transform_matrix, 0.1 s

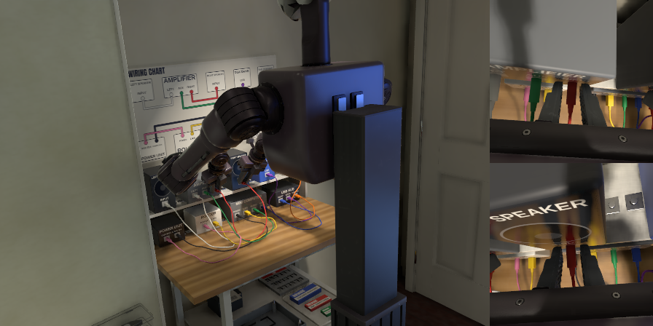R 646 -132 1030, 54 19 -82, 1 -98 -22, 21. L 646 0 1029, 56 -19 -81, -1 -98 22, 21. Base. Camera -714 736 1565, 81 -52 -27, -56 -82 -7
right matrix: 0.839 0.006 0.544 0.646 -0.116 -0.975 0.189 -0.132 0.532 -0.222 -0.817 1.030; gripper: 0.021
left matrix: 0.831 -0.010 0.556 0.646 0.113 -0.976 -0.188 0.000 0.544 0.219 -0.810 1.029; gripper: 0.021
base: 0.000 0.000 0.000

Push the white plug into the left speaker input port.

right matrix: 0.838 0.007 0.546 0.642 -0.116 -0.975 0.189 -0.133 0.534 -0.222 -0.816 1.032
left matrix: 0.832 -0.010 0.555 0.642 0.113 -0.976 -0.188 -0.001 0.543 0.219 -0.811 1.031
